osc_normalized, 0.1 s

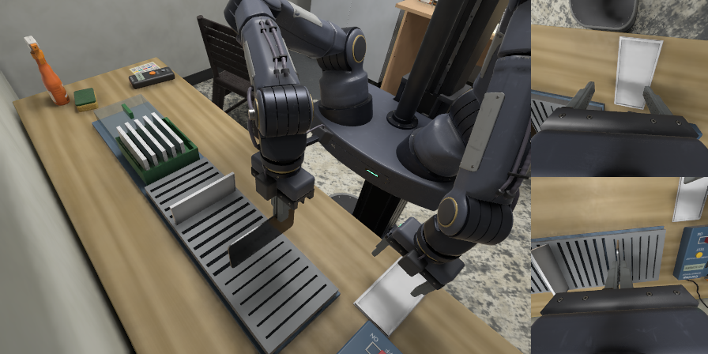R 518 65 968, 0 6 -100, 0 100 6, 3. L 383 267 875, 0 -18 -98, 0 98 -18, 89. Base. Camera 777 316 1449, -45 -52 -73, -77 64 2

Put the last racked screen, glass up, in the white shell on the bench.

[-0.103, 0.040, -0.001, 0.111, -0.005, -0.001, 1.00, 0.003, -0.046, 0.072, -0.104, 0.003, 0.000, -0.62, 0.000, 0.000, 0.000]
